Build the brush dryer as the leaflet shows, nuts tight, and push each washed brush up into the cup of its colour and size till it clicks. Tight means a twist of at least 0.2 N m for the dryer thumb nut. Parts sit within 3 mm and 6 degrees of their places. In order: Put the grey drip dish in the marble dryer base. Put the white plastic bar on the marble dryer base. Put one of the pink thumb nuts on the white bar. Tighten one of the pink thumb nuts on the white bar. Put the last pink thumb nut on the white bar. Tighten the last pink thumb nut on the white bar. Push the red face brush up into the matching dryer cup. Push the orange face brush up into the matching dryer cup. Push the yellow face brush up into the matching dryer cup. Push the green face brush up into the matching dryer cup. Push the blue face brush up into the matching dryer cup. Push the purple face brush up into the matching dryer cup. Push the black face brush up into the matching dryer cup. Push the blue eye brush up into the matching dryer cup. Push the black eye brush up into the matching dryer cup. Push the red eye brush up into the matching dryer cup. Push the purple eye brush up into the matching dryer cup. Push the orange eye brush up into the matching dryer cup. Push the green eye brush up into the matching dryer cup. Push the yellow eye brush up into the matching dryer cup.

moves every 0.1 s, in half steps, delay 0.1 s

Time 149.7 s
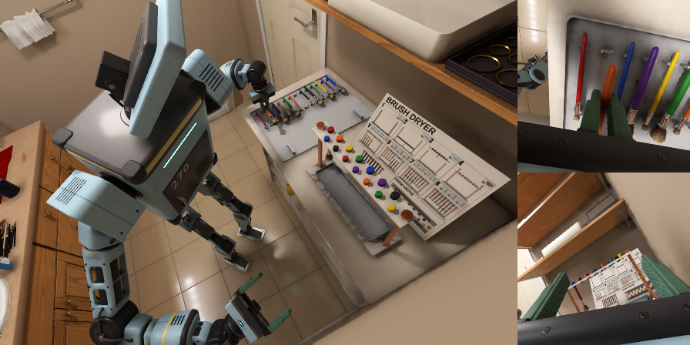C556 R476671268577455545561532427100e358682251 L467713474503600497593499537011e390669496

L576504400485528486500
L575504394488530484500
L574504389488532482500e593526499
L571502386489534479500e592532487
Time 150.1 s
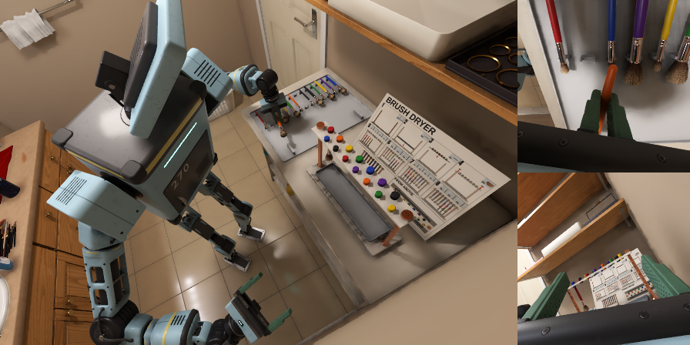C556 R476671268577455545561532427100e358682251 L482714452510598486598492517011e408673498

L569500386491536477500e593526483
L564498382496538474500e598518480
L558496379499540473500e600516474
L547496376503542472500e599522460
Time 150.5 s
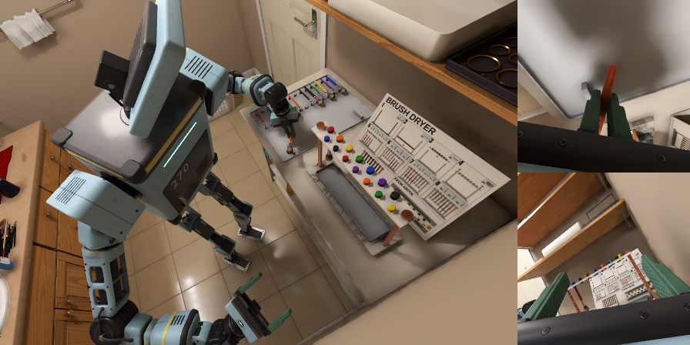C556 R476670268577455545561532427100e358682251 L496714427522595478597476490011e430678495

L539492376510544470500e596532442
L531486374516548463500e588538424
L525480374522550456500e578540413
L524468384527548445500e566534412
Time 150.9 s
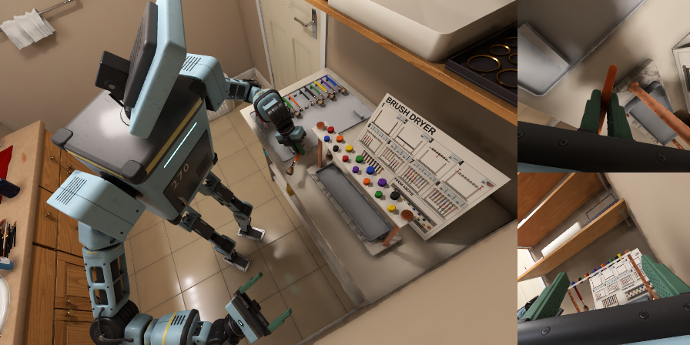C556 R476671268577455545561532427100e358682251 L503712400537590477579457457011e450684482

L526456401534544434500e554526419
L526448422540534428500
L528444441546524425500
L525444459554514427500
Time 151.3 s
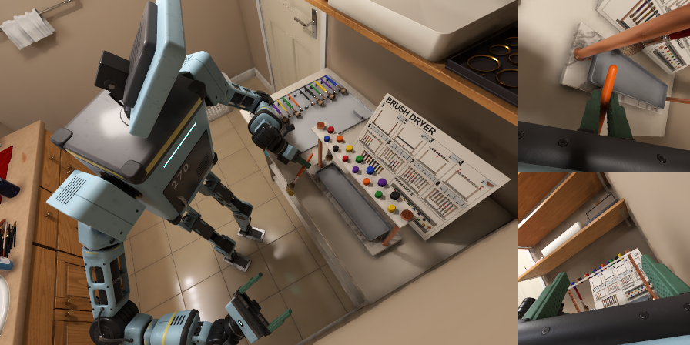C556 R476671268577455545561532427100e358682251 L508702381571568483536444425011e463690464

L524442471559504431500
L522440479564496436500e524512426
L520442487567488443500e496526429
L516450494558484453500e476534442
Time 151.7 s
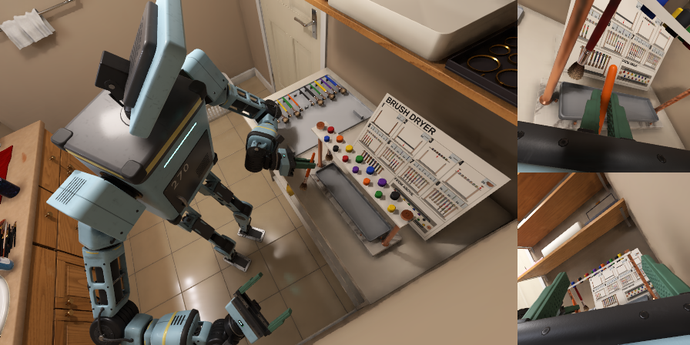C556 R476671268577455545561532427100e358682251 L513690375596528504512473405011e470692449

L517460498546484465500e471530461
L538474506533488478500e476520481
L561486514520492487500e484510498
L572494517e500498508
